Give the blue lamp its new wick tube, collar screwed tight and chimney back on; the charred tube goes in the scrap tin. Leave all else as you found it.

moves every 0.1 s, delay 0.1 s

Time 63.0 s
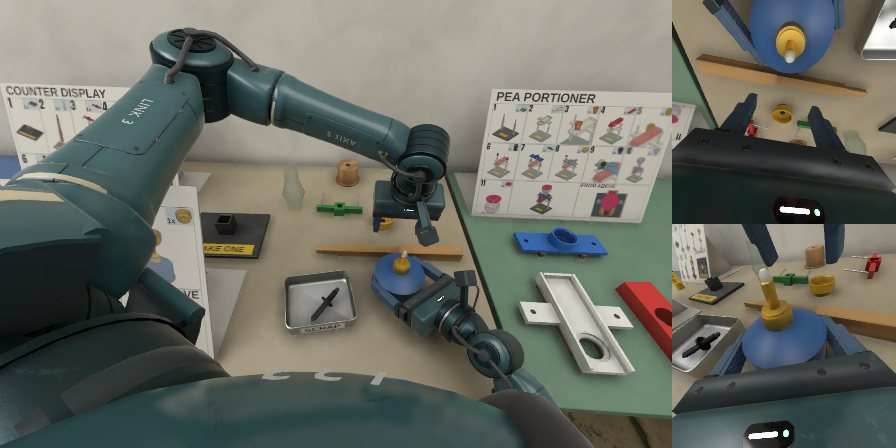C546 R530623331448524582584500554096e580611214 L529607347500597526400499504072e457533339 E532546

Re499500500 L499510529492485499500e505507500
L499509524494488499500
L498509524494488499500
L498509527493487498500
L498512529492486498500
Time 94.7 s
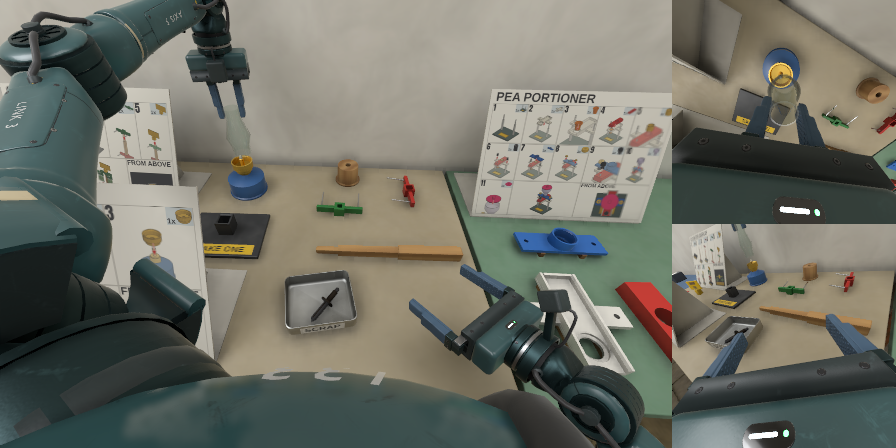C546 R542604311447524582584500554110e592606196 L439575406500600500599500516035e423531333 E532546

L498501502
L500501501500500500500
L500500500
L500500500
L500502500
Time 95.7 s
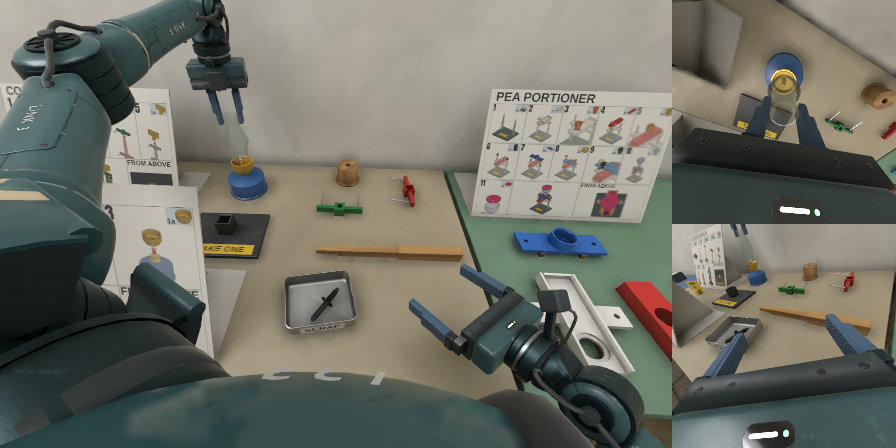C546 R542604311447524582584500554110e592606196 L437581407500600500599500516035e425533334 E532546

L500514500e498501499
L500509500
hold
L500501500
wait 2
L500501500500500500523
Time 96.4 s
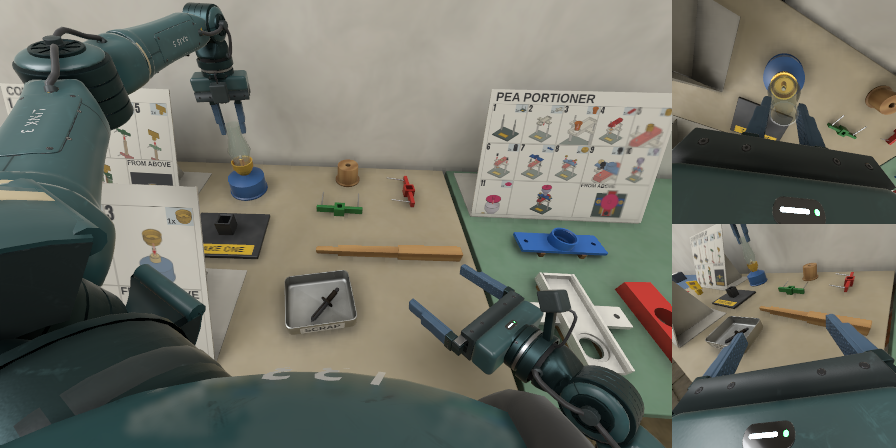C546 R542604311447524582584500554110e592606196 L437586407500600500599500516035e424534334 E532546

hold
hold
hold
hold
hold
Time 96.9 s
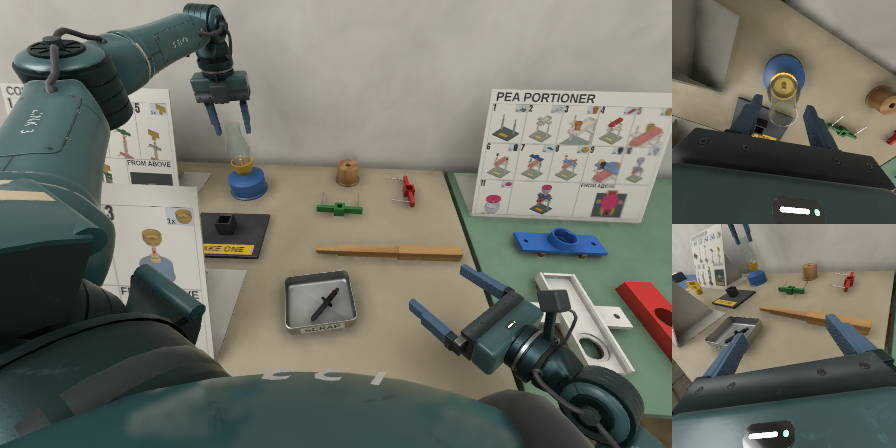C546 R542604311447524582584500554110e592606196 L437586407500600500599500516058e424534334 E532546

L500497500
L500492500
L500486499
L501482498
L502480491
L502479480
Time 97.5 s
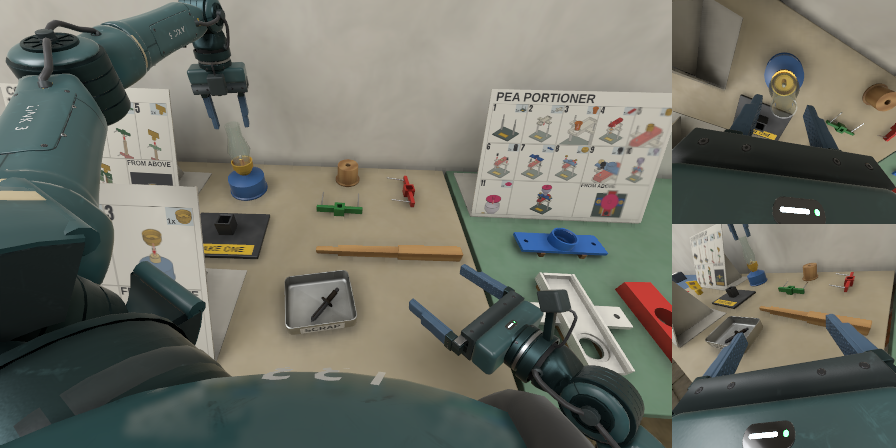C546 R542604311447524582584500554110e592606196 L437581407500600500599500516058e424532333 E532546

L502479472
L503480468
L504483469
L503487473
L503491478
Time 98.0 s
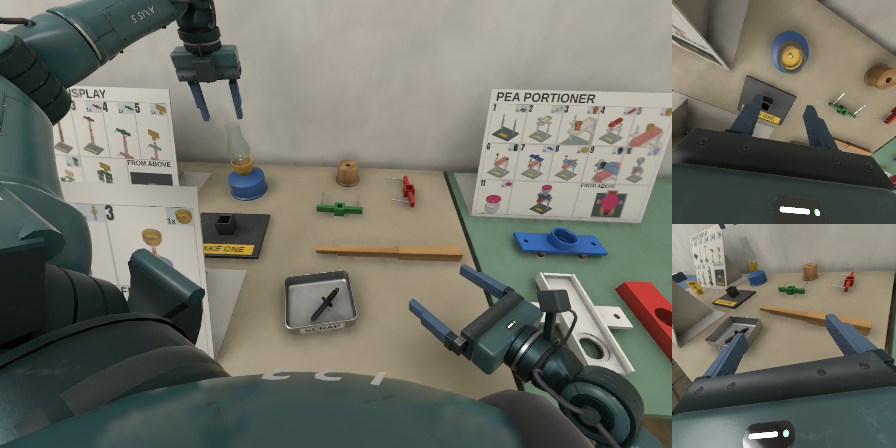C546 R542604311447524582584500554110e592606196 L439571393500600500599500516058e410530325 E532546

L502494483
L501496489
hold
hold
hold
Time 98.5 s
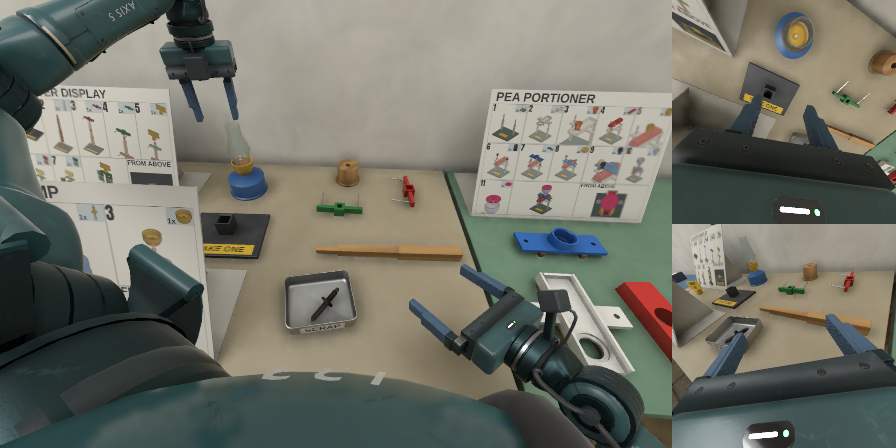C546 R542604311447524582584500554110e592606196 L440567385500600500599500516058e405531322 E532546

hold
hold
hold
hold
hold
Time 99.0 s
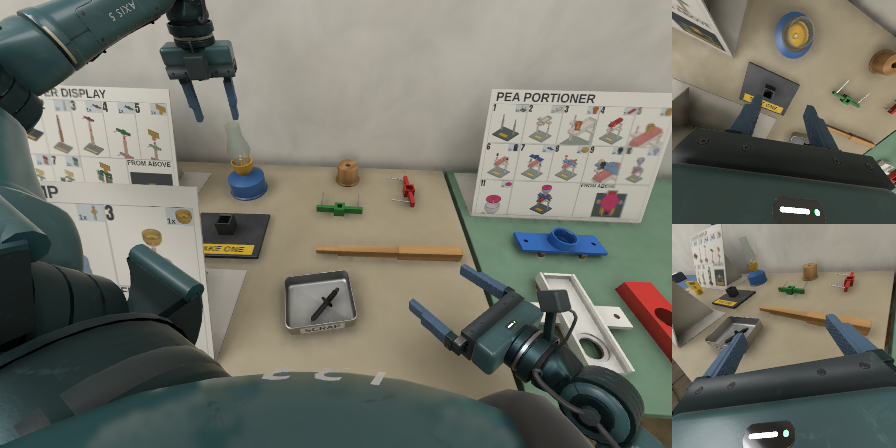C546 R542604311447524582584500554110e592606196 L440567385500600500599500516058e405531322 E532546

hold
hold
hold
hold
hold
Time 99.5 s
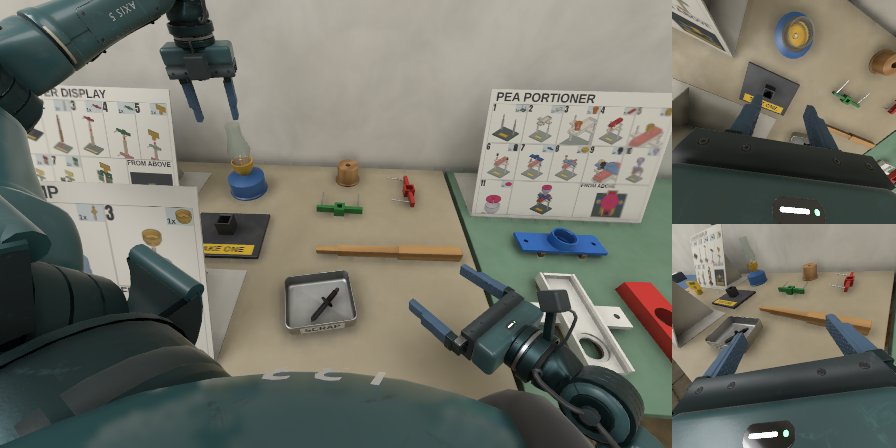C546 R542604311447524582584500554110e592606196 L440568385500600500599500516058e405531322 E532546

done
